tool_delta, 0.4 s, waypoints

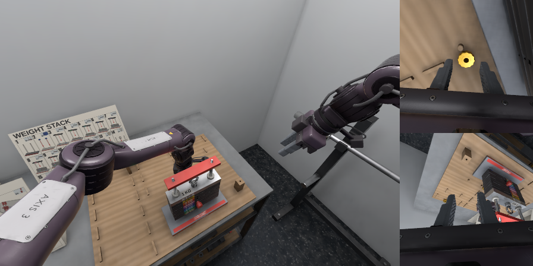R 261 405 351, -35 92 19, -43 3 -90, 34. L -64 701 407, 0 100 0, 0 0 -100, 43. Base. Camera 760, 0 70 72, 100 0 0

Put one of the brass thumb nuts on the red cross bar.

R500500500500500500500 L500500526500500500500 B500500500
